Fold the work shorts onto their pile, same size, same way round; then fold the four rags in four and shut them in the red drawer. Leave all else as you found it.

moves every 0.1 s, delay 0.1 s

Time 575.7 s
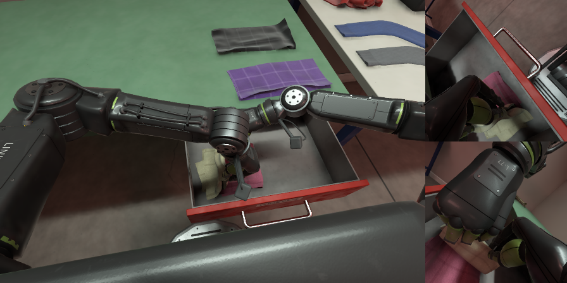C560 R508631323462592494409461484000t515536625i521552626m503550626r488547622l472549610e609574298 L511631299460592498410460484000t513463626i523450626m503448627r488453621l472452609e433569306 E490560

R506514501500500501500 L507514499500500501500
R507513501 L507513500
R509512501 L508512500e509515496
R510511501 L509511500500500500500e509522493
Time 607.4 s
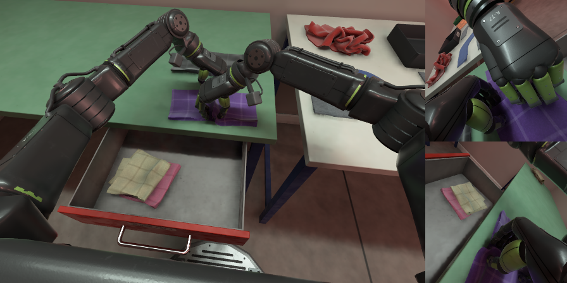C556 R500615352500600505400500505020t515527625i521562626m504563626r487565622l472567609e582564304 L501615378500600500400500505025t515475624i521434625m504435625r487435621l472434609e437572320 E507556

Rt501507500i500494500m500494500r500495500l501495500 Lt500495500i500505500m500505500r500505500l500505500
Rt501506500i500494500m500495500r500495500l500495500 Lt500495500i500505500m500505500r500505500l501505500
Rt501506499i500493499m500495500r500495500l500495500 Lt500495500i500505500m500505500r500505500l501505500
Rt500507499i500492498m500494499r500494500l500495500 Lt500494500i500505500m500505500r500505500l500505500
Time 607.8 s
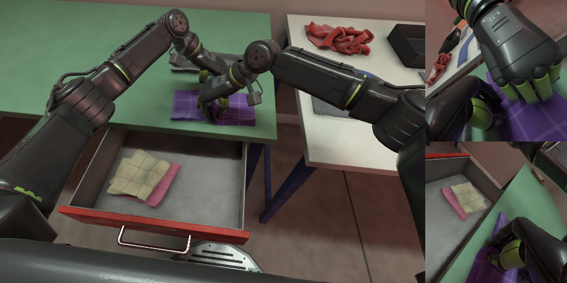C556 R500615352500600505400499505007t515533625i521555627m504555626r487558622l472560609e582564304 L501615378500600500400500505013t515469625i521441626m504441625r487442622l472441609e437571320 E507556

Rt500508499i500492498m500494500r500494500l500495500 Lt500494500i500506500m500505500r500505500l500505500
Rt500502499i500497499r500494500l500495500 Lt500494500i500506500m500505500r500505500l500505500
Rt500504499r500493500l500494500 Lt500493499i500507499m500505500r500505500l500505500
Rt501510497i499495498m501496498l500494500 Lt500492499i500508498m500505500r500505500l500505500
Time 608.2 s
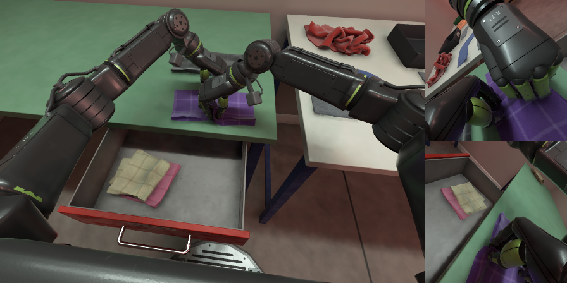C556 R500615352500600505400499505003t514533625i521550626m503552627r487551622l472554609e582564304 L501615378500600500400500505004t515465625i521445626m504447626r487448622l472447609e437571320 E507556

Rt502516496i499495498 Lt500491499i500508498m500506500r500504500
Lt500492498i500505499m500502499
Lt501486496i499508497m501504498
Lt501484495i499509497m501504497
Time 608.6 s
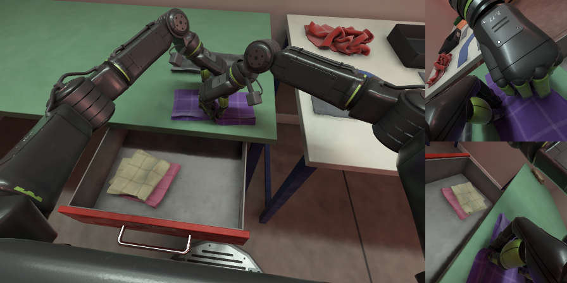C556 R500615352500600505400499505002t514533625i520549625m504552627r487547622l472549609e582564304 L501614378500600500400500505001t515464626i522447626m503449627r487453622l472451609e437571320 E507556

hold
Lm500505498
hold
hold
hold
R500502499
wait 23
Rt502520494i500493497m500494497 Lt502480493i498510496m501506497
Rt503523492i500491496m501493496 Lt502476491i498512495m501507496
Rt503524492 Li498513495
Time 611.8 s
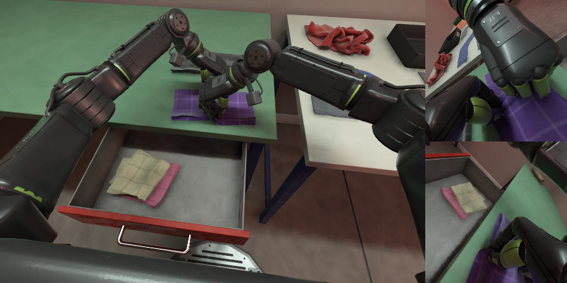C556 R500615352500600505400500505002t514533625i521549625m504552627r487547622l472549609e582564304 L501615378500600500400500505000t515464626i522448626m504449626r487453622l472451609e437571320 E507556

hold
hold
hold
hold
R500499498 L500499500
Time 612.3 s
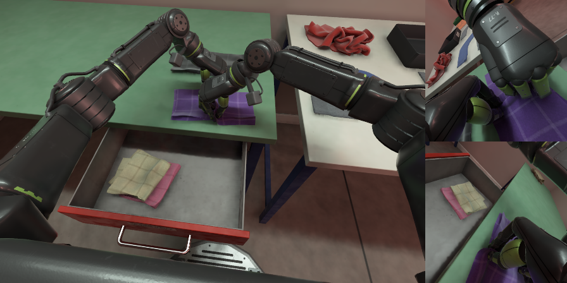C556 R500615353500600505400500505001t515534625i522548625m505552627r487547622l472549609e582564304 L501615378500600500400500505000t515463626i521448626m504449626r487453622l472451609e437571320 E507556

R500496498 L500496500
R500492499 L499491500
R500488498 L499487499
R500486498 L500486498
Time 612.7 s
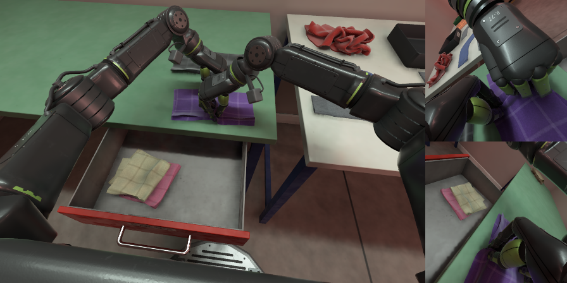C556 R500612352500600505400500505000t515534625i522548625m505551626r487547622l472549609e582563304 L501612377500600500400500505000t515463626i521448626m504449626r487453622l472451609e436570320 E507556

R501486498 L501486498e500491502
R501486498 L500486499
R500486499 L500487500
R499489499 L500490499
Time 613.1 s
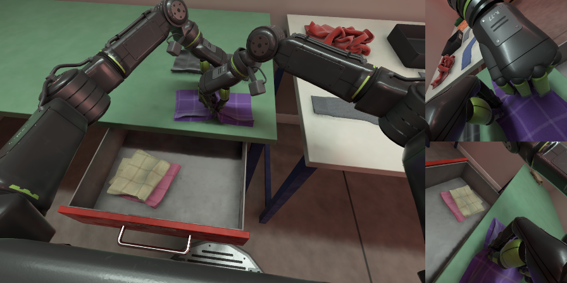C556 R501607352500600505400500505000t515534625i522548625m505551626r487547622l472549609e583560304 L501607377500600500400500505000t515463626i521448626m504449626r487453622l472451609e436567320 E507556

R500492499 L500492499
hold
hold
R500499498
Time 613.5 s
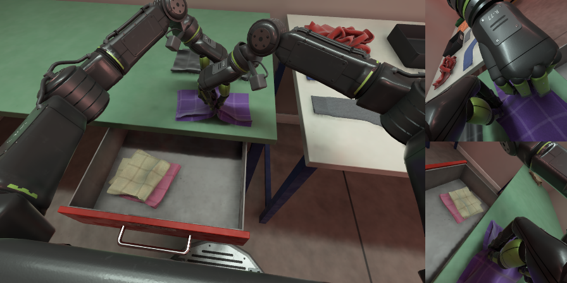C556 R501605352500600505400500505000t515534625i522548625m505551626r487547622l472549609e583559304 L501605377500600500400500505000t515463626i521448626m504449626r487453622l472451609e436566321 E507556

hold
R500498499 L500498499
R500494499 L500494499
R500490498 L500490499
R500484498 L500484498
R500480498 L500480498
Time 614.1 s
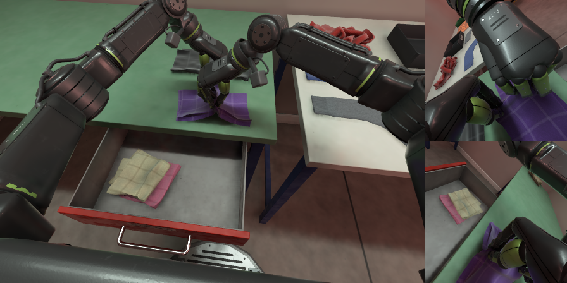C556 R501601352500600505400500505000t515534625i522548625m505551626r487547622l472549609e583558305 L501601377500600500400500505000t515463626i521448626m504449626r487453622l472451609e436565321 E507556

R500479497e500487501 L500478498
R500478497 L500478497
R500478497 L500479497
R500479497 L500479497
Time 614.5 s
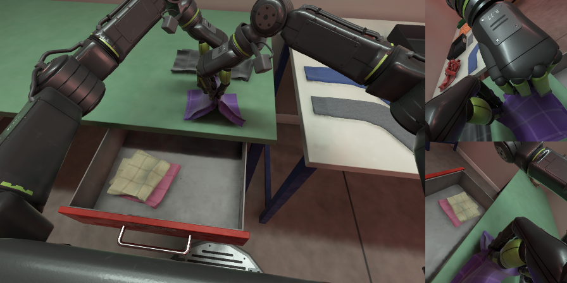C556 R500592351500600505400500505000t515534625i522548625m505551626r487547622l472549609e583553305 L501592377500600500400500505000t515463626i521448626m504449626r487453622l472451609e435561322 E507556

R500479496500501500500 L501479497500501500500
R501479495 L502479496
R501480495500501500500 L502479495500501500500
R501479494500501500500 L503479494
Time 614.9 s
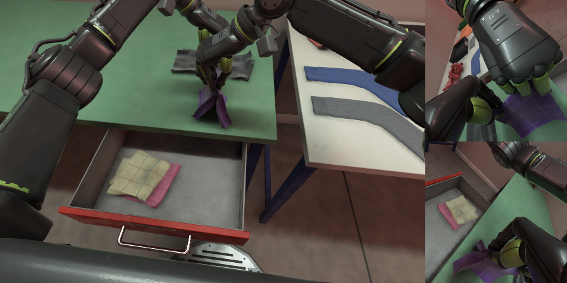C556 R501584350500600505400500506000t515534625i522548625m505551626r487547622l472549609e583548305 L501584375500600500400500506000t515463626i521448626m504449626r487453622l472451609e436557322 E507556

R501479493500501500500 L504479493500502500500
R501480493500502500500 L504480493
R501484494e501488499 L503484494500501500500
R501488496 L503488495e501492500
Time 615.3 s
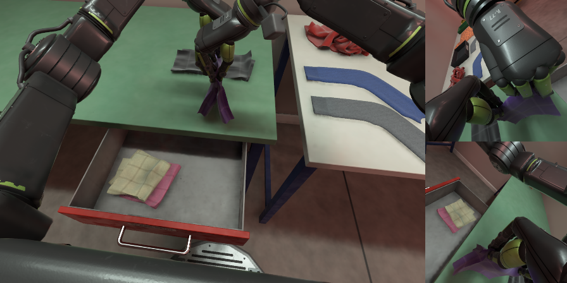C556 R501576348500600505400500508000t515534625i522548625m505551626r487547622l472549609e584545304 L502576373500600500400500508000t515463626i521448626m504449626r487453622l472451609e437554323 E507556

R500493497
L500497499
hold
hold
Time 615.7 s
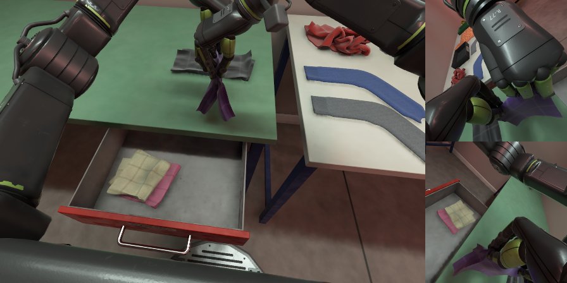C556 R501574348500600505400500508000t515534625i522548625m505551626r487547622l472549609e584542304 L503574373500600500400500508000t515463626i521448626m504449626r487453622l472451609e437551323 E507556

hold
hold
hold
hold
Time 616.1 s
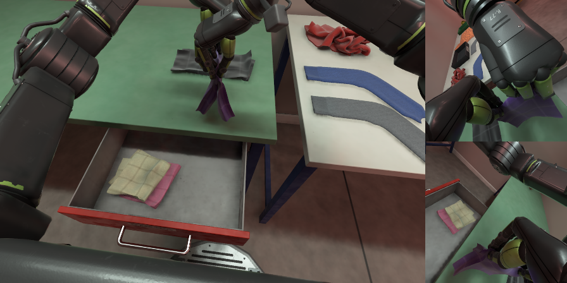C556 R501574348500600505400500508000t515534625i522548625m505551626r487547622l472549609e584542304 L503574373500600500400500508000t515463626i521448626m504449626r487453622l472451609e437551323 E507556

hold
hold
hold
hold
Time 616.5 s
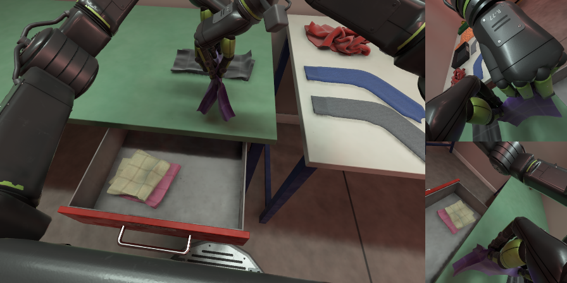C556 R501574348500600505400500508000t515534625i522548625m505551626r487547622l472549609e584542304 L503574373500600500400500508000t515463626i521448626m504449626r487453622l472451609e437551323 E507556

hold
hold
R501499494500500499500 L501499494
R502499489500501499500 L503499488500501499500
R504499483500501499500 L504498483
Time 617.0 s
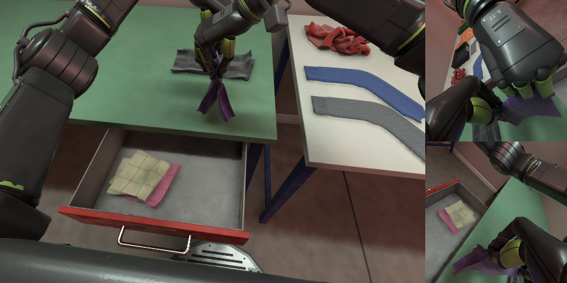C556 R501574346501600505400501509000t515534625i522548625m505551626r487547622l472549609e586542303 L503574371500600500400500508000t514463626i521448626m504449626r487453622l472451609e435553322 E507556

R505498479500501499500 L505498479500501499500
R506498478500501499500 L507499478500501499500
R506499478500501498500 L507499478500501499500
R507499478 L507499478500501498500
